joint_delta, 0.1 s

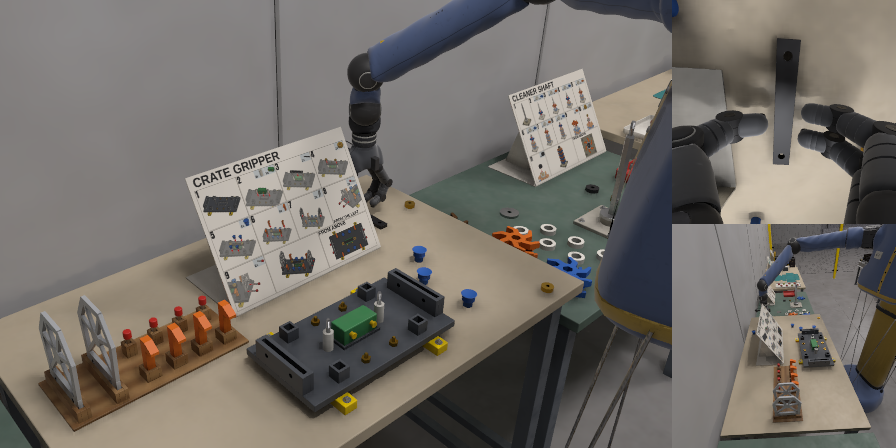R joints 86 40 -122 72 -56 6 -128, 857 -428 28, 0 -1 -100, -27 -96 1, 32, tips 0 -28 159, 15 27 160, -15 26 160. Torso joints 919. Base. Camera 36 977 919, 47 -73 -50, -84 -55 1

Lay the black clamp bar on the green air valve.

R486493498487510495498501t500501500i500500500m500500500 B500500500
